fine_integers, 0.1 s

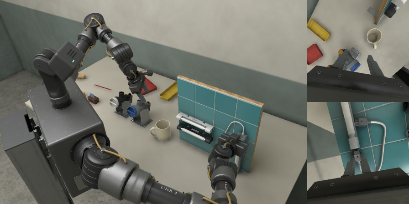R 671 -262 231, 90 32 -30, -33 94 0, 17. L 472 233 253, 33 -2 -94, -68 -70 -22, 59. Base. Camera -7 -815 1081, 35 71 -61, 86 -51 -9
67083,-26218,23105,-3164,18535,2389,1691,47219,23283,25271,-27595,11623,-4780,5864,0,0,0

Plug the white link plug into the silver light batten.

67189,-26159,22503,-3162,18530,2401,0,47266,23268,25247,-27598,11626,-4771,5864,1,-1,-2
